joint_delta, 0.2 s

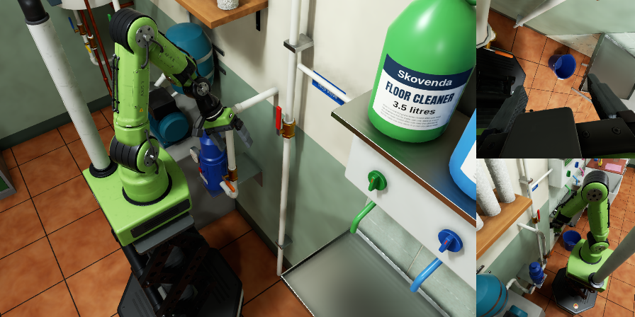R joints -27 12 -15 146 22 10 -28, 307 -54 470, 27 -37 -89, 50 -73 46, 94. Torso joints 305. Camera -140 -805 1371, 35 57 -74, 83 -56 -5

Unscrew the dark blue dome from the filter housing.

R456504533498481553657500
